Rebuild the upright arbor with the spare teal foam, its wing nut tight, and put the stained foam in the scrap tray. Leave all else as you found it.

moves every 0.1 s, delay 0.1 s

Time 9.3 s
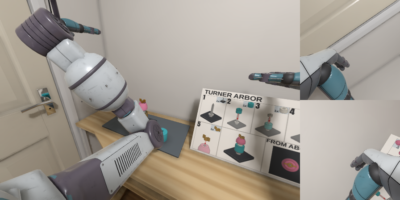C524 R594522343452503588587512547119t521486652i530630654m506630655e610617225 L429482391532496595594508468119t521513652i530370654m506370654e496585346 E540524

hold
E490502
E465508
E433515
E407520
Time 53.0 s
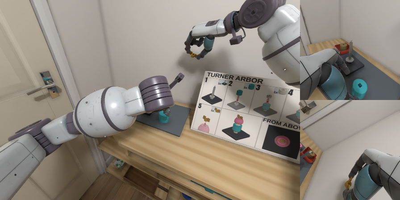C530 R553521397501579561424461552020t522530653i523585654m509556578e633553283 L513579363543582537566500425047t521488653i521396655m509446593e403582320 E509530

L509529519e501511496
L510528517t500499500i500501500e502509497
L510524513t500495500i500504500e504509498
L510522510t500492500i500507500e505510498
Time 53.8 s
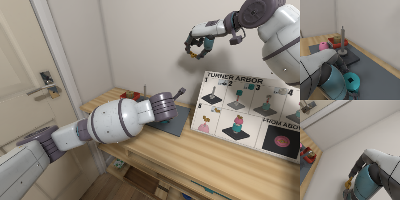C530 R553521397501579561424461552020t522530653i523585654m509556578e633553283 L519596373543582537566500425033t521479653i521406655m509446593e406588318 E509530

Lt501497499i501508499m500500498
Lt501491498i502513498m500501496
Lt501487498i502513498
L500489500t501484498i502515498m500500496
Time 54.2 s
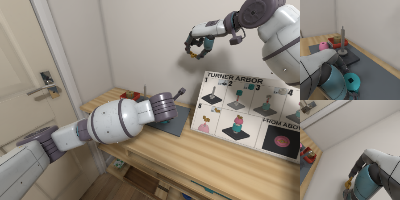C530 R553521397501579561424461552020t522530653i523585654m509556578e633553283 L519596373543582537566500425032t521479653i522408655m509446591e406588318 E509530

L499473501m500500496
L496458505m500500496e503478510
L492452510m500500496e500473510
L486451516e496472508
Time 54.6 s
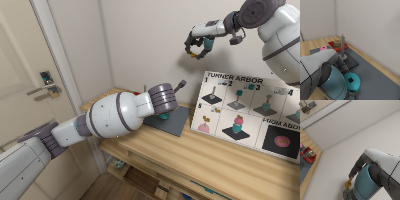C530 R553521397501579561424461552020t522530653i523585654m509556578e633553283 L518586373543582537566500425031t522478653i522408655m509446585e407584321 E509530

L481454521m500500496e492474506
L478457525e489475504
L477458527e489476503
L476460529m500499498e489477502
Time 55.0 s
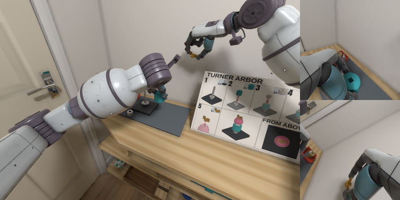C530 R553522397501579561424461552020t522530653i523585654m509556578e633553283 L511566382543582537566500425031t522478653i522408655m509446581e404573323 E509530

L475464530e487480500
L472473533e487484498
L469484535e484490495
L475498529
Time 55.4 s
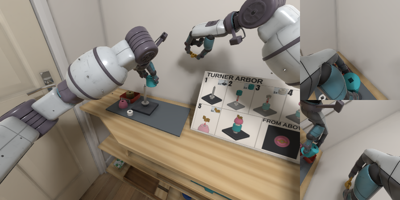C530 R553521397501579561424461552020t522530653i523585654m509556578e633553283 L501551395543583537566500425032t522478653i522408655m509445579e399564324 E509530

L484509519
L493511508
L498506502
L500501500
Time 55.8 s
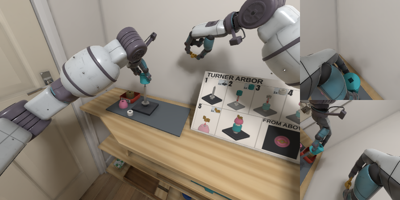C530 R553522397501579561424461552020t522530653i523585654m509556578e633553283 L493553404543583537566500424032t522478653i522408655m509445579e395564322 E509530

hold
hold
L500502500
L500503499500499500500
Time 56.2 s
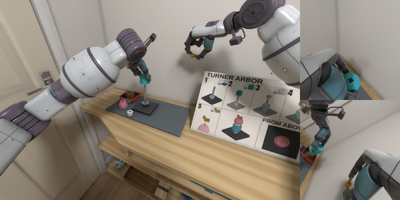C530 R553522397501579561424461552020t522530653i523585654m509556578e633553283 L493553404543582537566500425032t522478653i522408655m509445579e395565322 E509530

L500505499500498500500
L500505499
L500506500
L500505500
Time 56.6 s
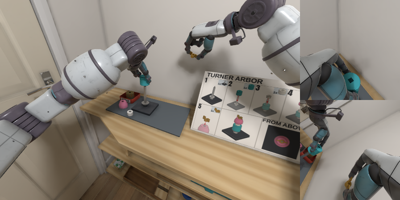C530 R553522397501579561424461552020t522530653i523585654m509556578e633553283 L493555404542582538567500426032t522478653i522408655m509445579e395566321 E509530

L500506500
L500506500
L500506500
L500506500
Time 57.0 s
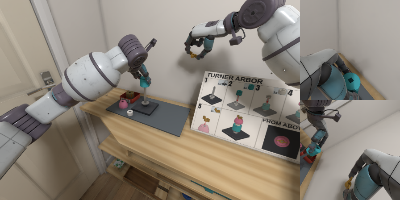C530 R553522397501579561424461552020t522530653i523585654m509556578e633553283 L493558404542582538567500426032t522478653i522408655m509445579e394567321 E509530

L500506500
L500506500
Le497499499
hold
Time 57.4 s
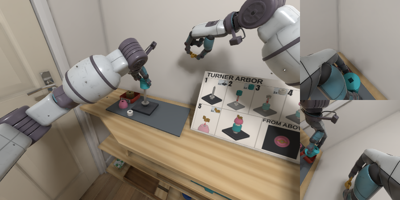C530 R553522397501579561424461552020t522530653i523585654m509556578e633553283 L493560404542582538567500426032t522478653i522408655m509445579e394569320 E509530

hold
L500501500
hold
hold
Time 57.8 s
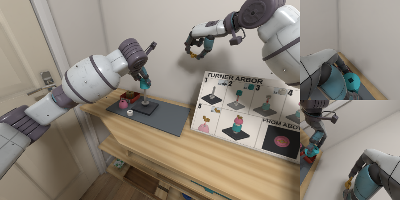C530 R553522397501579561424461552020t522530653i523585654m509556578e633553283 L493560404542582538567500426032t522478653i522408655m509445579e394568320 E509530

L500511500
L500523500
L500531500
L500533500e493514493
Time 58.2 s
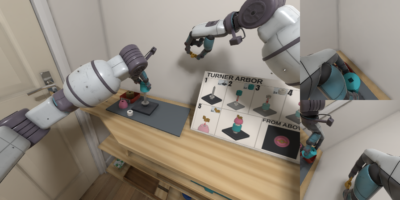C530 R553522397501579561424461552020t522530653i523585654m509556578e633553283 L493567404542582538567500426032t522478653i522408655m509445579e393571319 E509530

L500534500e493514492
L500533500e495515492
L500529500e496513493
L500524500t501489498i501511498m500499500
